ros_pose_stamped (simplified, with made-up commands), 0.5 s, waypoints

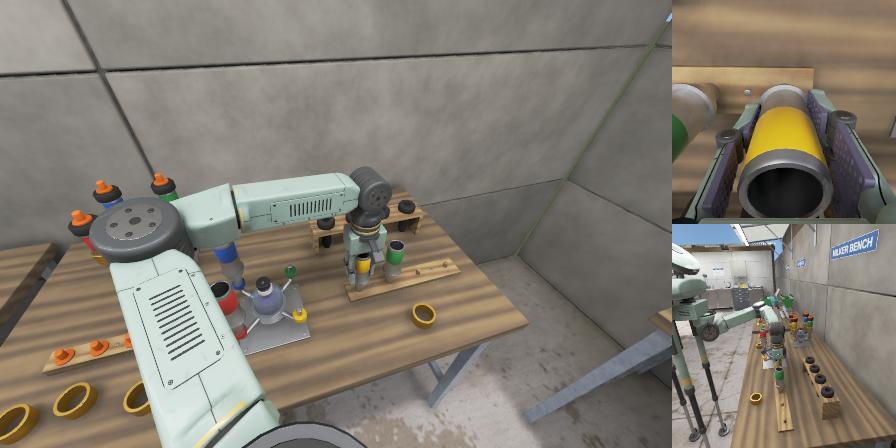R 627 -207 84, 0 0 -100, -1 100 0, 41. Base. Head -17 40. Camera 237 -24 597, 73 -22 -64, -29 -96 0
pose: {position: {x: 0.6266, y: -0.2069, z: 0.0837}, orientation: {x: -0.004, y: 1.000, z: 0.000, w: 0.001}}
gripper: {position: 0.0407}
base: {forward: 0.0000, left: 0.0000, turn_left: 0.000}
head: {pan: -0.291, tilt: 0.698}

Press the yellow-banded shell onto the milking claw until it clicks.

pose: {position: {x: 0.6261, y: -0.2067, z: 0.0844}, orientation: {x: -0.003, y: 1.000, z: -0.002, w: -0.001}}
gripper: {position: 0.0313}
base: {forward: -0.0002, left: 0.0002, turn_left: 0.000}
